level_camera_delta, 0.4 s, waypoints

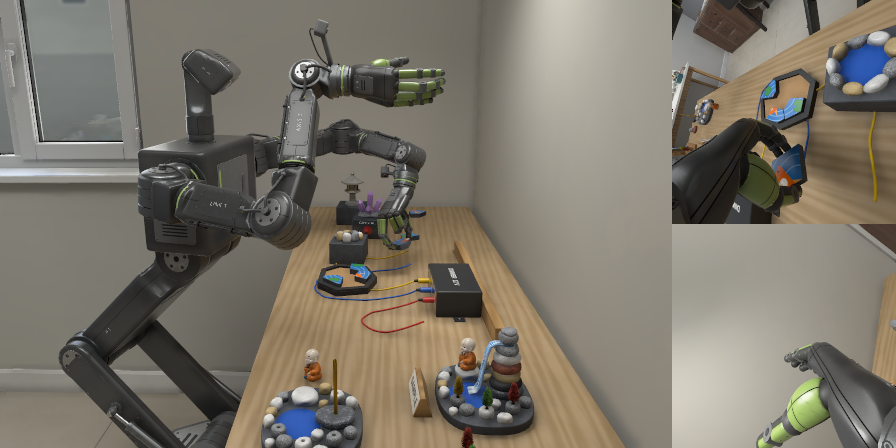R 164 43 1259, 88 -15 44, 47 23 -85, 96, tips 15 -12 123, 21 106 124, 4 106 125, -13 107 122, -28 104 102. L 162 492 1575, 30 95 -8, 78 -20 60, 44, tips 15 -16 125, 24 -75 125, 7 -75 125, -10 -42 58, -22 -41 52. Base. Camera 579, 0 27 96, 100 1 0

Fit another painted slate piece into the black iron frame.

R500500500500500500500 L437501439476440512485t500492499i500503500m500505499r500500500l500500500 B500500500
